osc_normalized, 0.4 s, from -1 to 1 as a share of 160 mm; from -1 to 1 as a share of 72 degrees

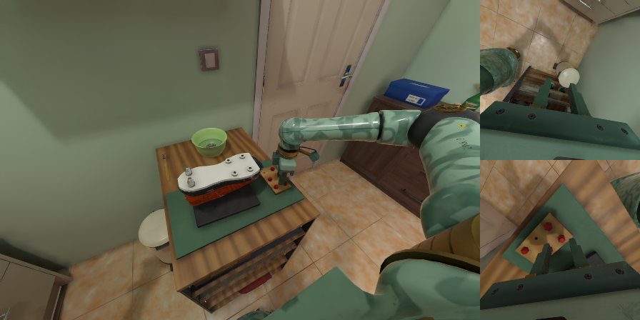R 448 -359 86, 0 1 -100, -85 53 0, 36. L 476 413 262, 13 5 -99, 97 18 14, 34. Base. Head -26 43. Camera 151 -37 554, 66 -33 -68, -44 -90 0

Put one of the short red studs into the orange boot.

[0.000, 0.003, -0.017, 0.000, 0.002, 0.011, 0.35, 0.000, 0.000, 0.000, 0.000, 0.000, 0.000, 0.39, 0.000, 0.000, 0.000, 0.000, 0.000]
